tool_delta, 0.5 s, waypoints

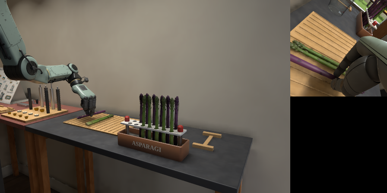R -308 302 1121, 3 100 -1, 78 -3 -63, 0, tips 19 43 148, 22 68 150, 8 53 78, -13 51 69. Base. Camera 354, 0 18 98, 100 0 0

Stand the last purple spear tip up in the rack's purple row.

R496576453448499462500t501506498i501494498m500500500r500500500 B500500500
